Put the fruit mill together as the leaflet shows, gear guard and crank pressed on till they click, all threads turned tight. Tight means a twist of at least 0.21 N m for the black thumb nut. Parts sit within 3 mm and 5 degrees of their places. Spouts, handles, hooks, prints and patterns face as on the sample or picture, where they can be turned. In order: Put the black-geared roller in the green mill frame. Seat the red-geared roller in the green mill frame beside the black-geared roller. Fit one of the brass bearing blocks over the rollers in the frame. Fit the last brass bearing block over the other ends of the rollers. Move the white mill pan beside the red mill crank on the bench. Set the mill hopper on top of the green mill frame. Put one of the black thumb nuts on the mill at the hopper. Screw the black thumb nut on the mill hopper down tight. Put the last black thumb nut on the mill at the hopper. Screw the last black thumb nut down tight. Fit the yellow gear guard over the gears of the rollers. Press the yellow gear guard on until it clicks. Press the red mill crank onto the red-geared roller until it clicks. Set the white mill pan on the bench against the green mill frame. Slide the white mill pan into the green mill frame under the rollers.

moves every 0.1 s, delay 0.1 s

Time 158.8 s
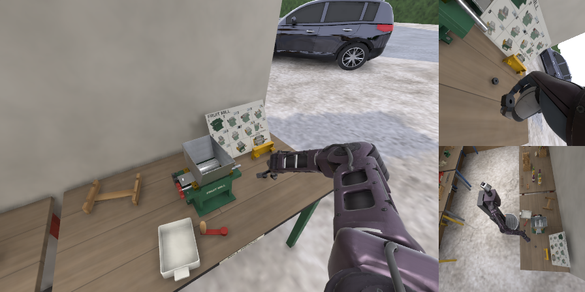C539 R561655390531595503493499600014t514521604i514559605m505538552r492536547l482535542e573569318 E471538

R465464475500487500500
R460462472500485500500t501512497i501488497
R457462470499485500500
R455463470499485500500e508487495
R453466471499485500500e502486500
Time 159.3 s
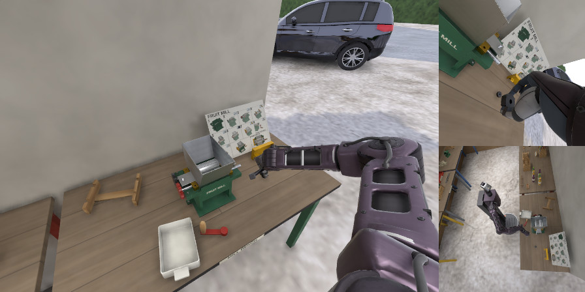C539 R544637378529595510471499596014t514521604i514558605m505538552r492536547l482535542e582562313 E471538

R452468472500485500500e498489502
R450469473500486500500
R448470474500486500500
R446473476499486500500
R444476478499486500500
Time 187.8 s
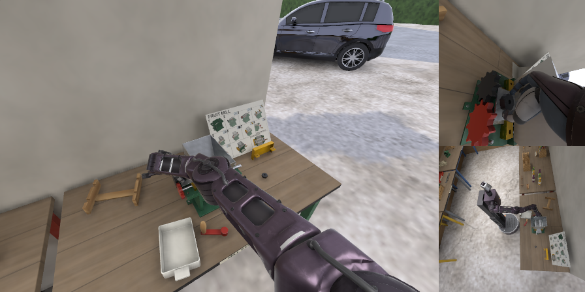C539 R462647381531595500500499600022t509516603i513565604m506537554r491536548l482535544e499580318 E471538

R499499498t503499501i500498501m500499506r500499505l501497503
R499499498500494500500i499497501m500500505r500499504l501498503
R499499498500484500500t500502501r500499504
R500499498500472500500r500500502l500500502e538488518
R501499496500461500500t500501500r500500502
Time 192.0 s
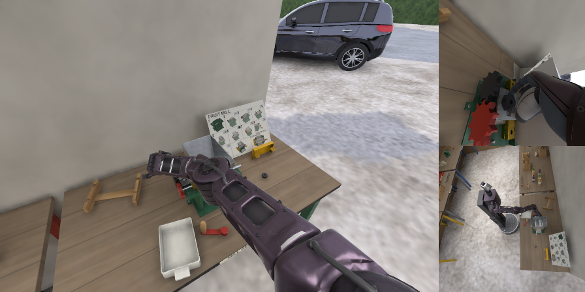C539 R461647381530595501499500600011t502524603i516557603m506538553r491536547l482535542e499580318 E471538

hold
hold
hold
hold
hold
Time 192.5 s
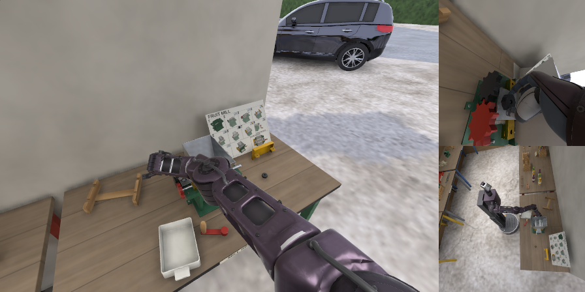C539 R461647381531595500499500600011t503524603i515557603m506538553r491536547l482535542e499580318 E471538

hold
hold
hold
hold
hold
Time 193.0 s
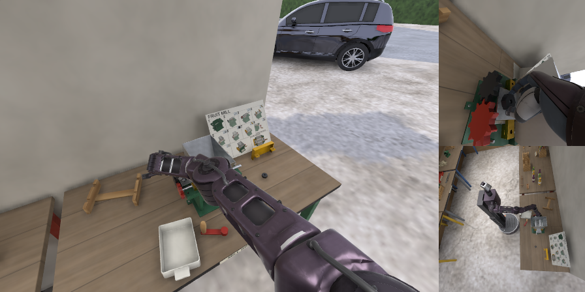C539 R462647381531595500499500600011t504524603i515557603m506538553r491536547l482535542e499580318 E471538

Rt515533485i504464483
Rt502506499i500491498
Rt499498500i500502500
Rt500498499i500506500
Rt502493499i500511501m500500501r500499501l500500501
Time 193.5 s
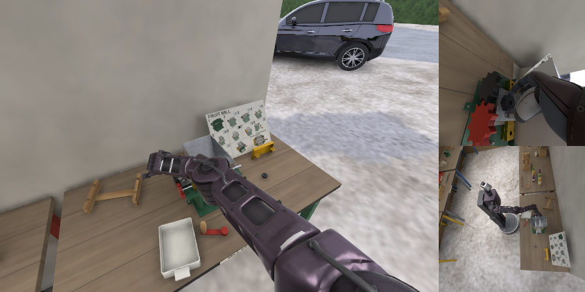C539 R462647381531595500499500600015t504520604i515556604m506538553r491536547l482535542e499580317 E471538

Rt506490500i499513501m500499505l500499503
Rt507492501i498507501m500500505r500499505l501498505
R499499498t506497501i498500501m500500505l500499504
R498496498t503501501i498496501m500500505
R497490498r501498503l500500501
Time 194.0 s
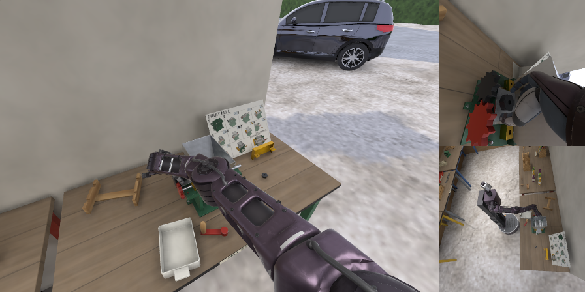C539 R462647381531595500500500600030t510511604i514569605m506537557r491535550l482533546e498580317 E471538

R494481498r501499503l501500501
R490470498t501501500l501500501
R485460498l501500501
R479453496r499500501l500500501e489473499
R475450494l500500501e482472495
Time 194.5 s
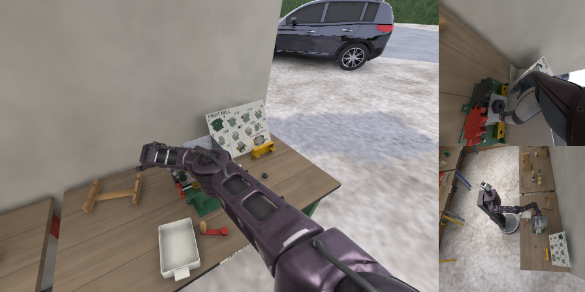C539 R458636380531595500501500600026t512512604i512565606m506537562r492533554l482533548e498574319 E471538

R474451493l500500501
R477458494
R483469495
R490480497l500500501
R496490498
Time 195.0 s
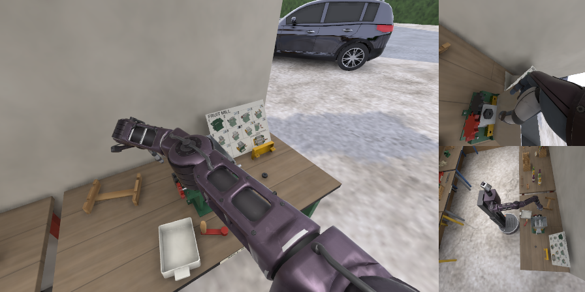C539 R447614379531595500500500600026t513513604i512565606m506537562r491533555l482533549e488563315 E471538

hold
hold
R500500498
hold
B500499500
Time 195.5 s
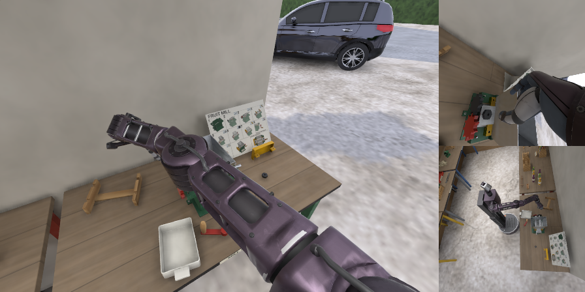C539 R446612378531595500500500600026t513513604i512565606m506537562r491533555l482533550e487562313 E471538

B502495500
B504488500
B506480500
B508473500
B510467501
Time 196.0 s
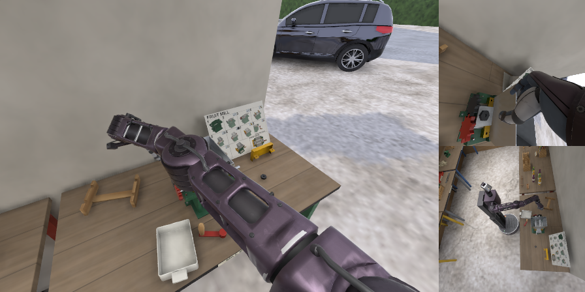C539 R446612379531595500500500600026t513513604i512565606m506537562r491533555l482533550e488562314 E471538

B513460501
B514455501
B516450500
B517445501
B518442501
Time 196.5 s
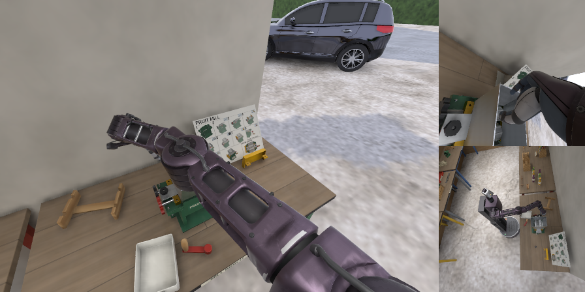C539 R446612378531595500500500600026t513513604i512565606m506537562r491533555l482533550e487562314 E471538

B519438501
B520437501
B521435501
B520435501
B520435501
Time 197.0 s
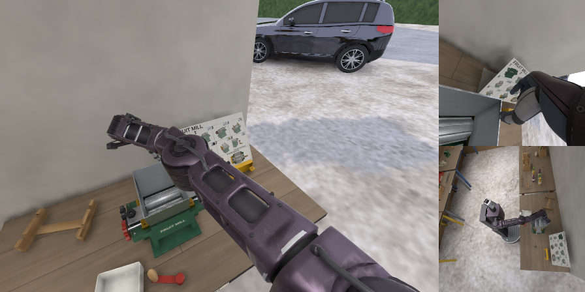C539 R446612378531595500500500600026t513513604i512565606m506537562r491533555l482533550e486562313 E471538

B520436501
B520438501
B519440501
B518444501
B516449500
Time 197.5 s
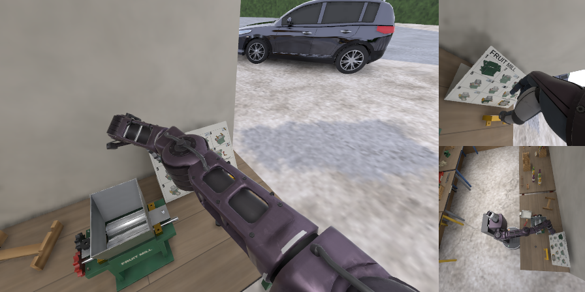C539 R446612378531595500500500600026t513513604i512565606m506537562r491533555l482533550e486562313 E471538

B514454500
R499498497501500500500 B512460501
B511465501
R499499498 B509472500
B507479500
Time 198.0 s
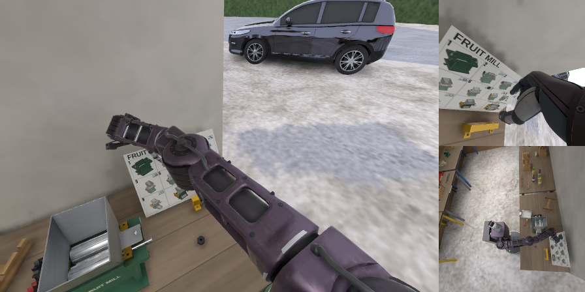C539 R445612378531595500500499600026t513513604i512565606m506537562r491533555l482533550e486562313 E471538

B504486500
B502493500
hold
hold
hold
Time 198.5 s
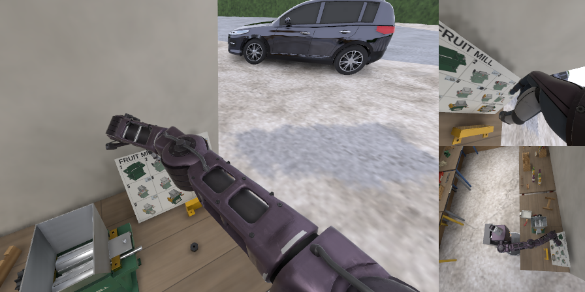C539 R445612378531595500500499600026t513513604i512565606m506537562r491533555l482533550e486562313 E471538

hold
hold
hold
hold
hold
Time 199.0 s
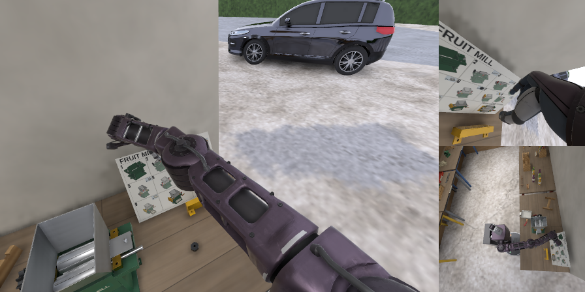C539 R446612378531595500500499600026t513513604i512565606m506537562r491533555l482533550e487562313 E471538

E504502
E524513
E555532
E587550
E605561
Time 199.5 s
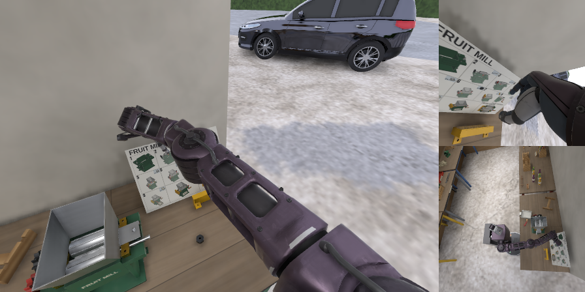C541 R458611383531595498509499600026t513513604i512565606m506537562r491533555l482533550e494561315 E476541

E604560
E582548
hold
hold
hold
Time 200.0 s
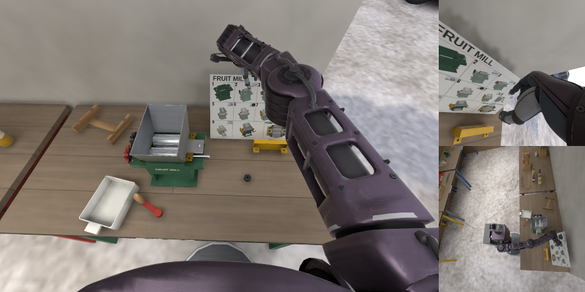C557 R534606389526595484553499585026t513513604i512565606m506537562r491533555l482533550e534556312 E503557

hold
hold
hold
hold
R499505493500495502500t500498500i500502499
R498512486499488504500
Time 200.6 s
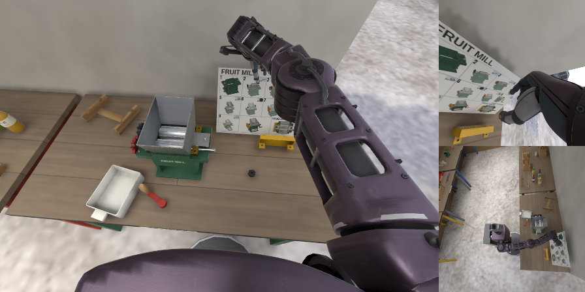C558 R538606388526595483555499583026t513513604i512565606m506537562r491533555l482533550e536556311 E504558

R500521476498481508500i500502500e567497495
R499528469497475511500e568502488
R498533464497471512500e565508483
R497535461497470513500e558511479
R497536460497470513500
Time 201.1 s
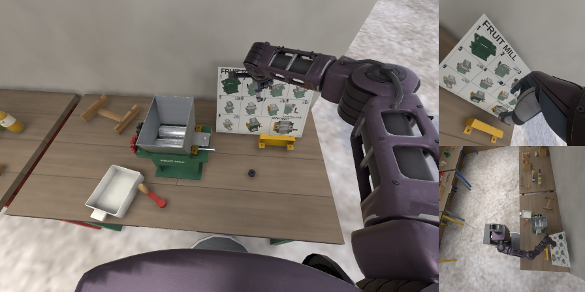C558 R537618375517598489519508598029t512511604i512568605m506537562r491533555l482533550e565555308 E504558

R498537460497469513500
R500540460497469513500
R501541460497470513500
R502543458497470513500
R503544457497470512500
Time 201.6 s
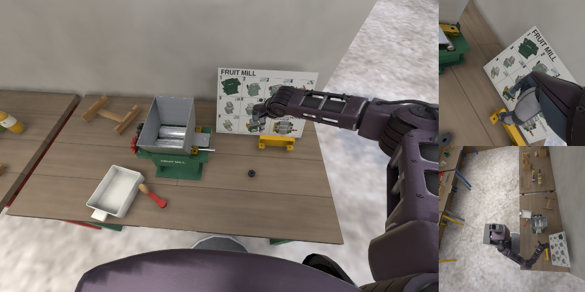C558 R536638356501599488466511593029t512511604i512568605m506537562r491533555l482533550e586565296 E504558

R504544459497471512500
R505543462498473511500
R504542467498475510500
R502542471498477510500
R499534479499481508500
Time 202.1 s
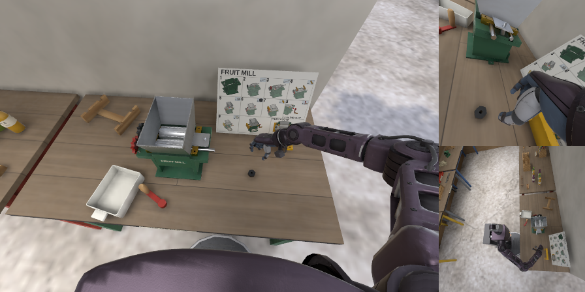C558 R539660338490598481426505567029t512511604i512568605m506537562r491533555l482533550e592578286 E504558

R498524486500486506500
R497513494500492503500
hold
hold
hold
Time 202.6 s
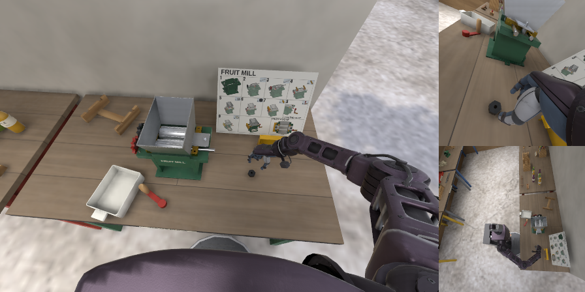C558 R538669333486597478416500554029t512511604i512568605m506537562r491533555l482533550e588590282 E504558

hold
R499500499
hold
hold
R499500499
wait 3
R498507498500497500500
R497515496500495500500
R495521495500494500500
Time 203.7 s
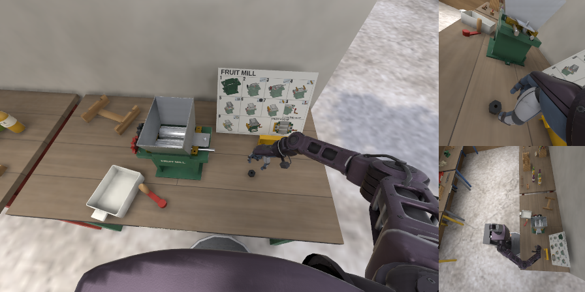C558 R538670333486597478415500553029t512511604i512568605m506537562r491533555l482533550e587591282 E504558

R495522495500495500500
R495520495500496500500
R496518495
R497515496
R498512496
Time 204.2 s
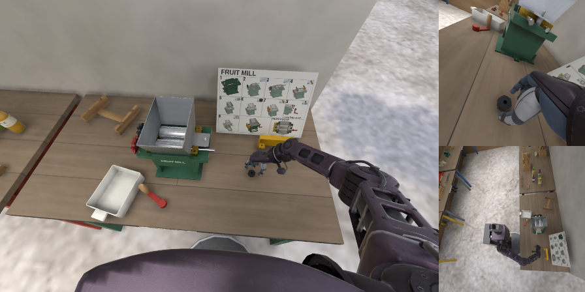C558 R537680330487596477411500546029t512511604i512568605m506537562r491533555l482533550e580598282 E504558

R499507498
hold
hold
Rt500505500i500495500
hold
